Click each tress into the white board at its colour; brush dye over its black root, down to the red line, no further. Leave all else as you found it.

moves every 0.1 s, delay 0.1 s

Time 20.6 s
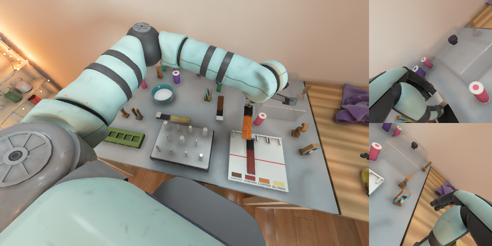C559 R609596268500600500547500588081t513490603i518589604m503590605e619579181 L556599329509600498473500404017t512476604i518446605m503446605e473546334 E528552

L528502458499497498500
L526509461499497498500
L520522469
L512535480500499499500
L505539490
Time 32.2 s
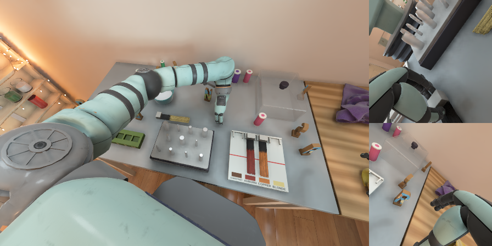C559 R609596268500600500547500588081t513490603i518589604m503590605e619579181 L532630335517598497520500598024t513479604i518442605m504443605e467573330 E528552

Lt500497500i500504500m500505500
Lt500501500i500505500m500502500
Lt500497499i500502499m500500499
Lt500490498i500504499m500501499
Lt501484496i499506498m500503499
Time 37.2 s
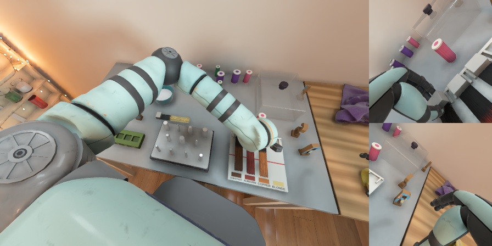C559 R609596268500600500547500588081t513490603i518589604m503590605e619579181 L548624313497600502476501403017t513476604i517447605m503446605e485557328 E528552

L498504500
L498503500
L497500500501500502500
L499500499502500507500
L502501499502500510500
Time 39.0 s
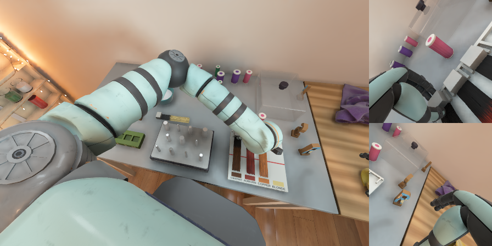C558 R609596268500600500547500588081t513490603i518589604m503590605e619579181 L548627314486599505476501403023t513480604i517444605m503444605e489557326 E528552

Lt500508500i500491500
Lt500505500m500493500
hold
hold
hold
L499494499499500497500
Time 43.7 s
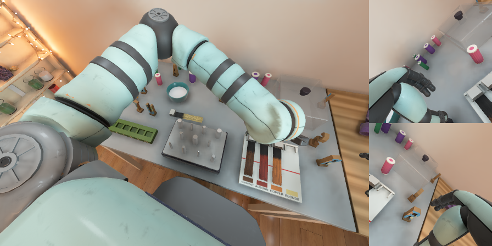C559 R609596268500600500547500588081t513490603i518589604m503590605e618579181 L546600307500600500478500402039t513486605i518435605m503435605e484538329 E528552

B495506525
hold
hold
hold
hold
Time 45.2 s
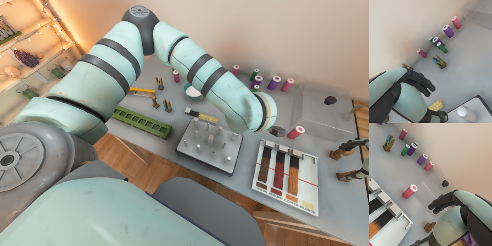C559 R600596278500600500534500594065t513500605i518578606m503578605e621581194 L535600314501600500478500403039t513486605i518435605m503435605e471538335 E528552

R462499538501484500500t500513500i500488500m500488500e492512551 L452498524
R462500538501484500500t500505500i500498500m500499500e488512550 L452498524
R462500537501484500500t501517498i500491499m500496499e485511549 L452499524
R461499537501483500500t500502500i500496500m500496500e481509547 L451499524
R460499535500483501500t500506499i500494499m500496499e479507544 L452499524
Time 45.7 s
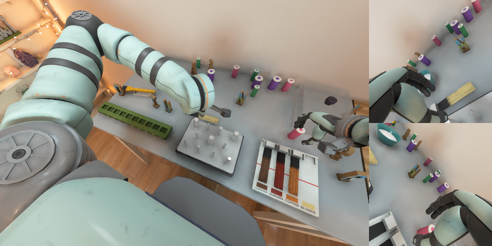C559 R583597297501600499508500600040t513514605i518566606m503567605e617586221 L512599325501600500478500403039t513486605i518435605m503435605e438539336 E528552

R459500534500484501500t501516495i500486497m500491498e476505542 L452499525
R458501532501484501500t500498500i500501500m500499500e474505540 L452499525
R457500531501484500500e473503537 L452498524
R456500529501484500500e471501535 L453498523
R454500527501483501500e470499533 L453498524
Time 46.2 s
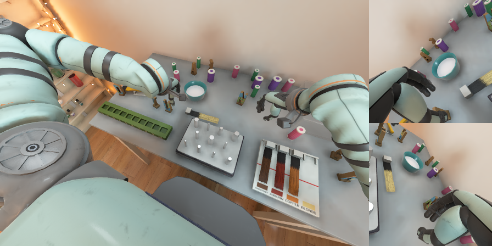C559 R561598316501600499477501597020t513525603i518556604m503560604e604588244 L486600339501600500478500403039t513486605i518435605m503435605e406534321 E528552

R454500525501483501500e469498531 L453499524
R454500523501484501500e467496529 L454499524
R453500522501484501500e466494527 L456498523
R452500521501484501500e469487526 L460498520
R451500520501484501500e476476527 L470498514
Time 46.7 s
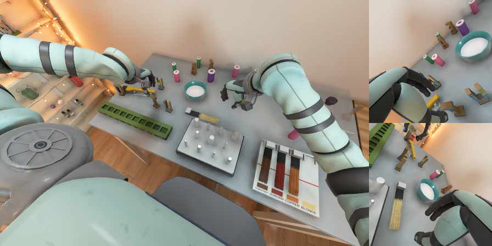C559 R533599332501600499445501584032t513517604i518562605m503562605e587585262 L458600354500600500478500403039t513486605i518435605m503435605e390525302 E528552

R452500519501484501500e474473526 L480498509
R453501519500484501500 L491498504
R454503519501483501500 L498498500
R460513516501480501500
R470522511500478501500e462487510
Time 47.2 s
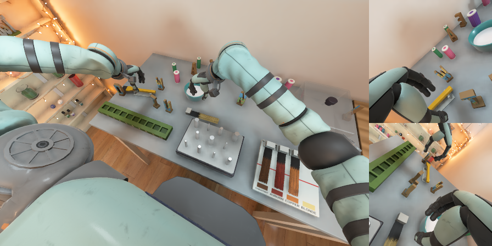C559 R506600343501600499422501562032t513517604i518562605m503562605e569573275 L448600359500600500478500403039t513486605i518435605m503435605e388522297 E528552

R485523505501482502500e478490506
R497518501501489502500e490495502
R501509499501495501500e495498501
hold
hold
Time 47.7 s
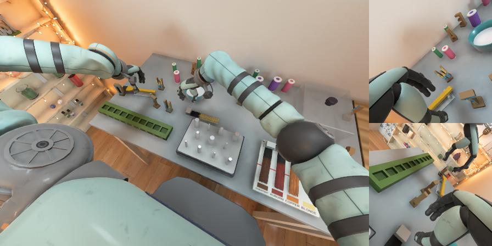C559 R498611347500600500408500539032t513517604i518562605m503562605e558569278 L448600359500600500478500403039t513486605i518435605m503435605e388522297 E528552

R500498498500500500500
hold
hold
R501498498
R502497497 L502498498
hold
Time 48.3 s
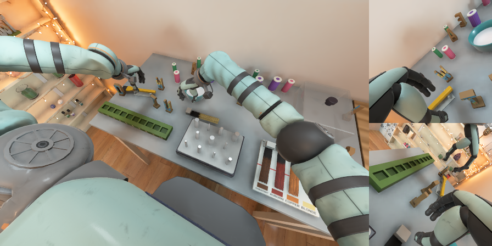C559 R498611347500600500408500539032t513517604i518562605m503562605e558569278 L448600359500600500478500403039t513486605i518435605m503435605e388522297 E528552

R501497498
L501498498
hold
R500500498
R500506498e498499501
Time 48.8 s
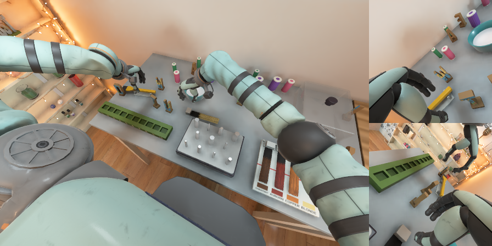C559 R498610347500600500408500539032t513517604i518562605m503562605e559569278 L448600359500600500478500402039t513486605i518435605m503435605e389522298 E528552

R499513499500499500500e497498501
R499522499e493499501 L500498499
R499529499500499500500e490501500
R500530499e488502499
R500527498e487503499
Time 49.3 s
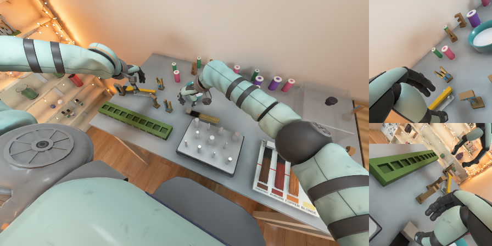C559 R498620347500600500407501538032t513517604i518562605m503562605e557569278 L448600359500600500478500403039t513486605i518435605m503435605e388522297 E528552

R500519498e488502499
R500512498e491501499
hold
hold
R501498498
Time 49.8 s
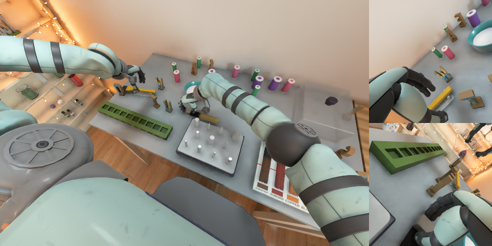C559 R497630347500600500407500537032t513517604i518562605m503562605e553571277 L448600359500600500478500403039t513486605i518435605m503435605e389522297 E528552

hold
Rt500504500i500497500m500497500 L500498500
Rt500505500i500496500m500496500 L497498506501500502500
Ri500495500m500496500 L493498514501501505500
Rt500504500i500496500m500496500 L487498524501502507500
Ri500496500m500496500 L484499531502502509500
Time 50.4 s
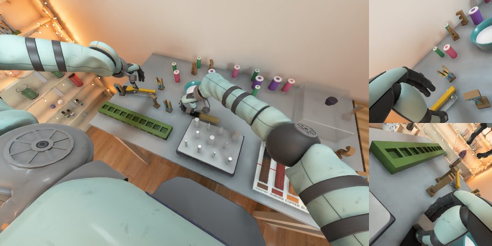C559 R498630347500600500407500537025t513521604i518558605m504559605e553571278 L447600363497600501477500403039t513486605i518435605m503435605e389523299 E528552

Rt500503500i500496500m500496500 L483499533503502510500
Rt500498500i500495500m500496500 L484498530502502509500
Rt500499500i500499500m500501500 L488498522502502507500
Rt500506499i500497499m500499500 L493498513502501504500
Rt501514497i500495498m500498499
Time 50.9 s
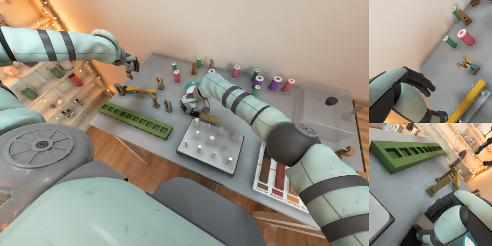C559 R497630347500600500407500537020t513522604i518554606m504554605e553570277 L438600378483598503474499404039t513486605i518435605m503435605e392527305 E528552

R501495498t501516495i500492497m500496498 L500497500
R501487498t501514496
R500476498i499490497m500494498e509487504 L500498499
R500463498
R502453497
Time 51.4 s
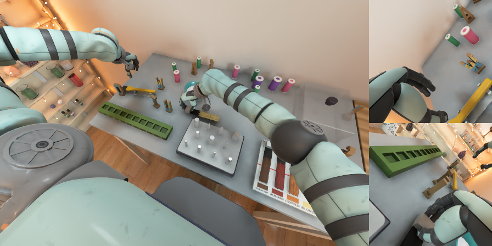C559 R497625347500600500407500537017t513525604i518554605m503555605e556568278 L437600381481598505473499404039t513486605i518435605m503435605e392527306 E528552

R506448495500502500500t501514496
R514451491500506500500
R528463484500511500500
R540477477500516499500e556477488
R546490473500519499500
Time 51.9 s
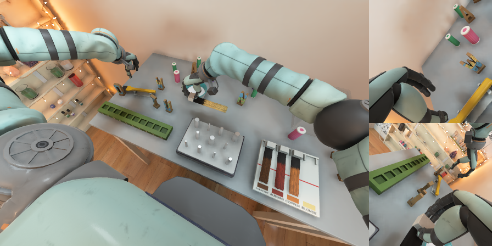C559 R504602343501600501411501546017t513524604i517554605m503554605e574555279 L437600381481598505473499404039t513486605i518435605m503435605e393527305 E528552

R547497472500520499500
R547499472500520498500
R547499472500520498500
R547500472500520499500
R548500473500520498500
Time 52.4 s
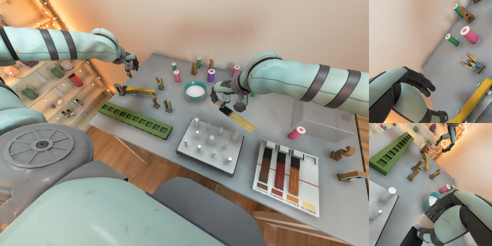C559 R529599329504600502434502575017t513524604i517554605m503554605e601545267 L437600381481598505473499404039t513486605i518435605m503435605e392527306 E528552

R548500473499520498500
R548500473499520498500
R548499473500520498500
R548499473500520498500
R548500473500521498500
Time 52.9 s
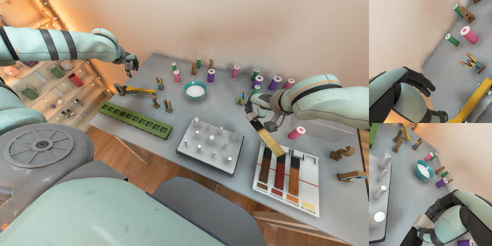C559 R554599315507600500466502594017t513524604i517554605m503554605e618540248 L437600381481598505473499404039t513486605i518435605m503435605e392527306 E528552

R548500473500521498500
R548500473500520498500
R549500473500520498500
R548500473500520498500
R548500473500520498500
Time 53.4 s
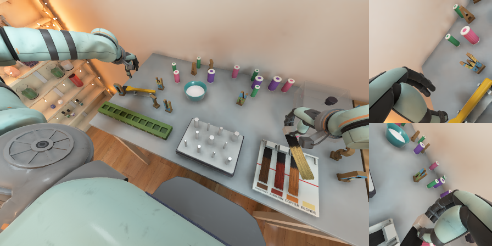C559 R578599302509600499500501600017t513524604i517554605m503554605e627537227 L436600381481598505473499404039t513486605i518435605m503435605e392527306 E528552

R548503473500520498500
R544510476500519498500
R534525481500515498500e502505484
R523537487500510498500
R511541493
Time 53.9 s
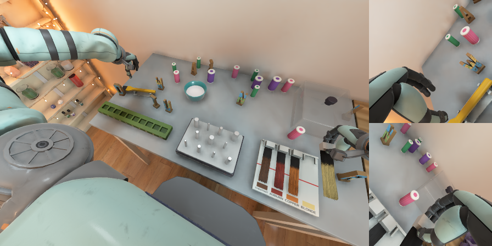C559 R604605288510599496538500593017t513524604i517554605m503554605e630536210 L437600381480598505473499404039t513486605i518435605m503435605e392527306 E528552

R503538497
R500529499
R499518499500500500500
R499507499
hold
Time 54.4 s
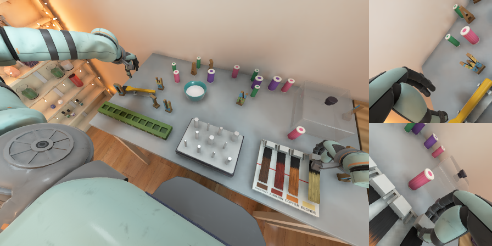C559 R606623287511599495541500591017t513524604i517554605m503554605e630546212 L436600381480598505473499404039t513486605i518435605m503435605e392527306 E528552

hold
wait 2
R500499500
hold
hold
R499499499500498501500
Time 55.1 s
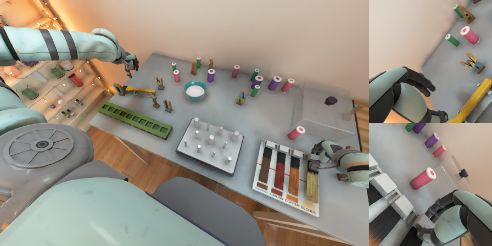C559 R606624287511599495541500591017t513524604i517554605m503554605e630547212 L436600381480598505473499404039t513486605i518435605m503435605e392527306 E528552

R499501500501496502500
R499503500
R499504499500499501500
R499503499500499501500
R498501500501500502500
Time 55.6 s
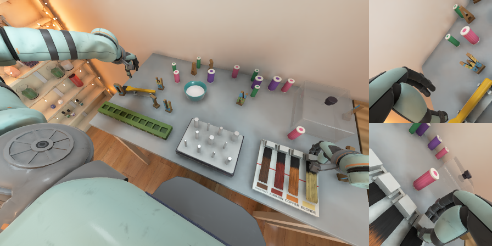C559 R606625287509599496538500593017t513524604i517554605m503554605e630547212 L436600381480598505473499404039t513486605i518435605m503435605e392527306 E528552

R500500499503500506500
R502501498505500510500
R503501499504500507500
R502501500501500503500
hold
